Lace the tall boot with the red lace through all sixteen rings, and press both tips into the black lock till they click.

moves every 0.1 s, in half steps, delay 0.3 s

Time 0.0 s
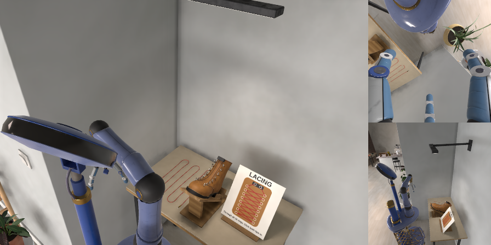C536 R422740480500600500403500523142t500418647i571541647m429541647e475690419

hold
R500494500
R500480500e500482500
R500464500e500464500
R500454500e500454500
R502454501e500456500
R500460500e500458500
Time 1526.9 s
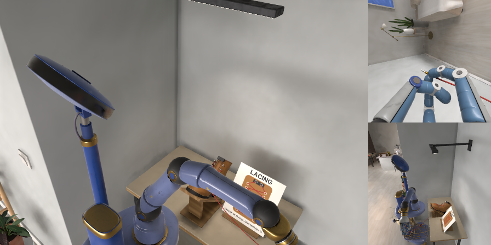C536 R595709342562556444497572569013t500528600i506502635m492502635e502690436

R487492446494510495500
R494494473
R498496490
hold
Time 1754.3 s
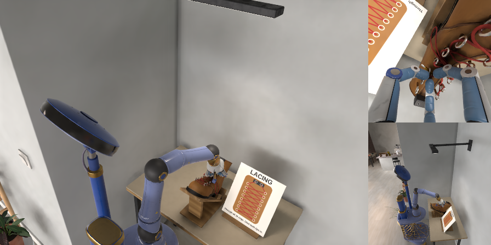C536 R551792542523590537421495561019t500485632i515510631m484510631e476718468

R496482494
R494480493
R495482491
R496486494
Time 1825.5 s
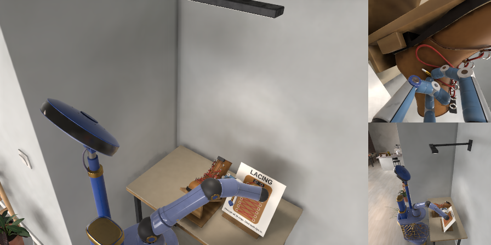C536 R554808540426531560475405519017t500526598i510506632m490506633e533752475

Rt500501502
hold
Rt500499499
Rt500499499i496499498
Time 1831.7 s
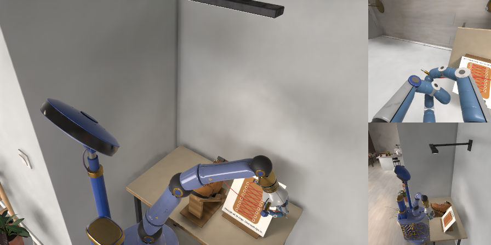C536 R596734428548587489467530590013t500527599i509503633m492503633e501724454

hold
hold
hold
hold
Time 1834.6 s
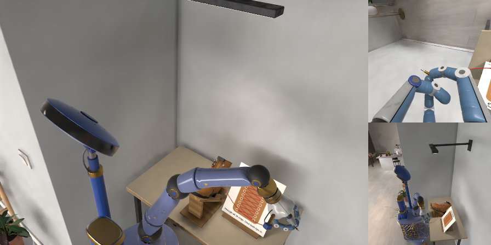C536 R600728411561576478482540590013t500527599i508503633m492503633e499724452

hold
hold
hold
hold
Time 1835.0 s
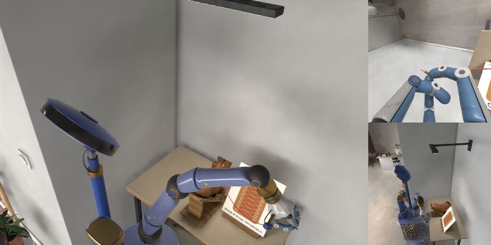C536 R600728411561576478482540590013t500527599i508503633m492503633e499724452

hold
hold
hold
R498500504502502501500
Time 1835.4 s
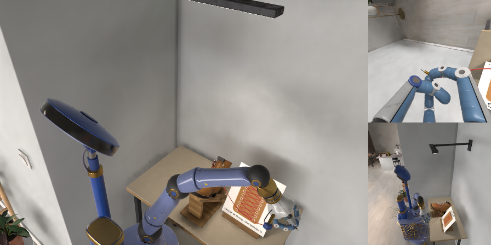C536 R600728411561576478482540590013t500527599i508503633m492503633e499724452

R497500525507506503500
R495502550514510508500
R492504576523514512500
R490506590530520516500
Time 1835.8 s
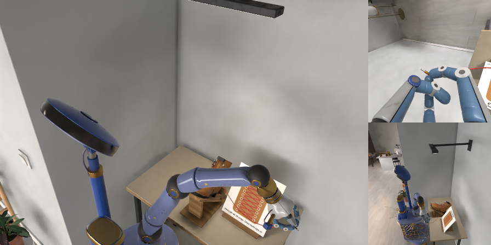C536 R600728412560577479483539591013t500527599i508503633m492503633e499724452

R486506599532522517500
R486512599531522518500
R483520597531534518500
R482530595528548521500
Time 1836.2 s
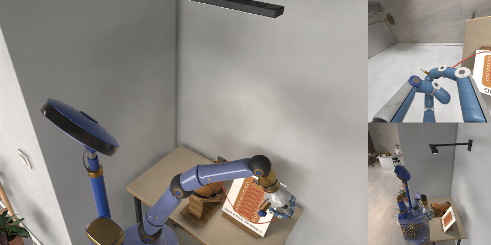C536 R597730431549586487493518598013t500527599i508503633m492503633e504726455

R475538594525554522500
R475542590525558522500
R471544588525560522500
R474546587525560522500
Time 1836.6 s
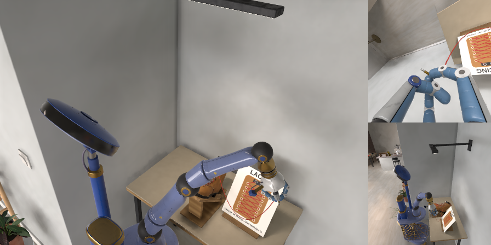C536 R593734449536593493518501598013t500527599i508503633m492503633e509728461

R471546584521560521500
R469544578518562519500
R466544575513566515500
R465544572508568510500
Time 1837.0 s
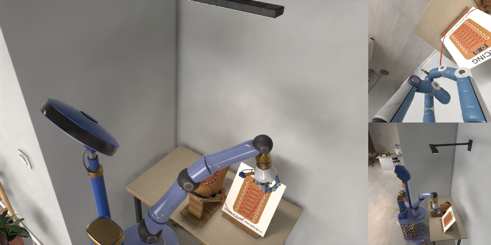C536 R588744468519598497559491580013t500527599i508503633m492503633e508728468

R464544571504568511500
R464542570504568511500
R469544569504568511500
R471542570505568509500
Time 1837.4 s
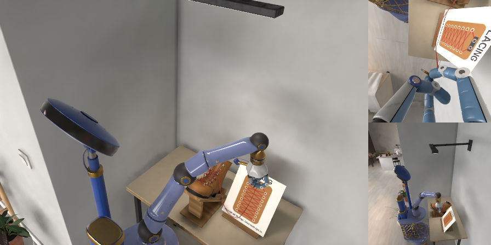C536 R580754484509600499591493542013t500527599i508503633m492503633e502726474

R479544576512564503500
R485544581520560496500
R491544584526556492500
R496544586526554490500
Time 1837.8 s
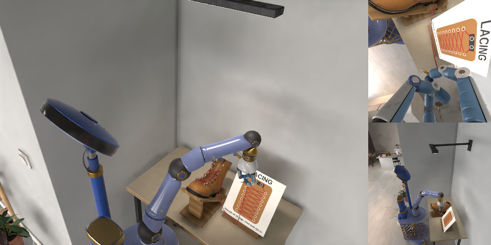C536 R574763499501600500600499493013t500527599i508503633m492503633e498725479

R494544587527552488500
R484542585531548485500
R462540575534528478500
R443536569536510474500
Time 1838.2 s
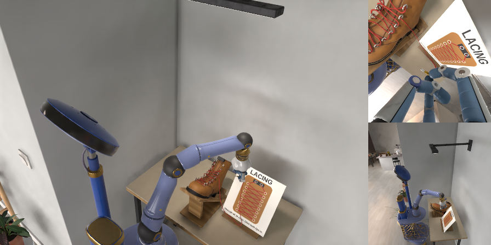C536 R572775521511598516586499449013t500527599i508503633m492503633e491723479

R437528557530502476500
R443522549521500483500
R448518547511498490500
R451512541
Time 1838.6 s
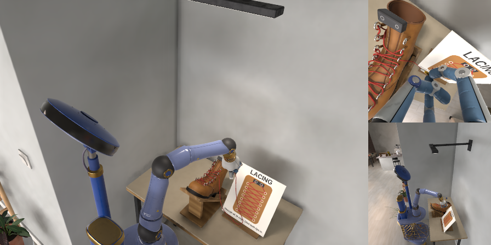C536 R564782535527590534578500438013t500527599i508503633m492503633e478718469

R452508538
R451506535499500502500
R448510523492500507500
R447514511485500513500
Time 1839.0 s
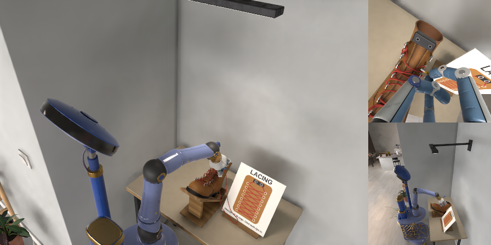C536 R553785544532586540579499438013t500527599i508503633m492503633e474717466

R447516511483500514500
R446518517486498511500
R449520525490498508500
R451520531492500507500
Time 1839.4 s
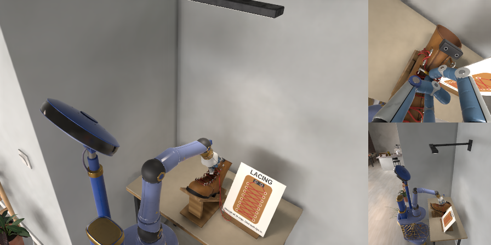C536 R542788548527590534578500438013t500527599i508503633m492503633e473718467

R449528530483500514500
R444536523471500524500
R445538519465500528500
R443538518466500526500e512524580
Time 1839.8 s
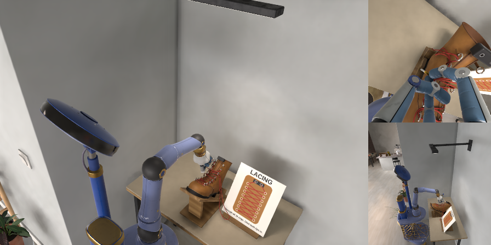C536 R531792554521594526579500438013t500527599i508503633m492503633e474718473

R432532524477500518500
R419526529489500510500
R412520530496500505500
R408516533
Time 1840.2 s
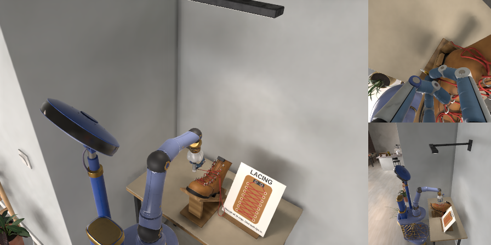C536 R518801558503600503579500438013t500527599i508503633m492503633e476723488

R406514534
R406514534
R407514535
R412514535
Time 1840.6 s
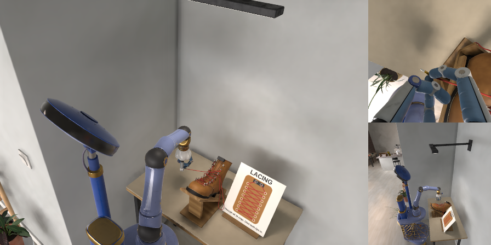C536 R499805565500600500579500438013t500527599i508503633m492503633e472723491

R429510527
R450508519
R474504510
hold
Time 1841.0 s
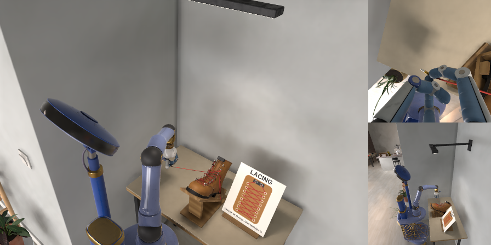C536 R478808573500600500579500438013t500527599i508503633m492503633e467725495

hold
R501500498
hold
hold
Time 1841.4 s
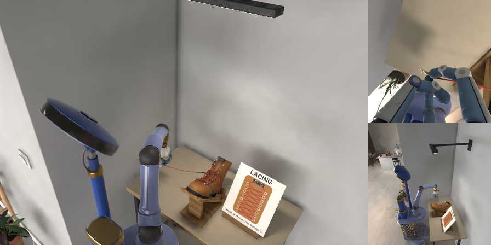C536 R475809574500600500579500438013t500527599i508503633m492503633e467725496

R500498500
R504496500
R522486495501500498500
R542474488503500497500
R560462483507500494500
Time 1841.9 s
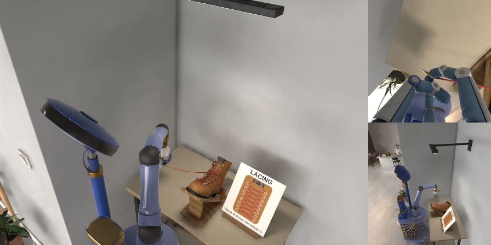C536 R475809574500600500579500438013t500527599i508503633m492503633e467725496

R569456483508500493500
R576450482508500493500
R576450482507500494500
R577452480507500494500
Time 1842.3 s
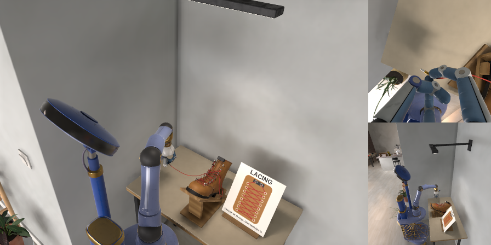C536 R485803571503600504579500438013t500527599i508503633m493503633e469723490

R577454480508500493500
R576454482508500493500
R578456478510500493500
R579474470514500489500
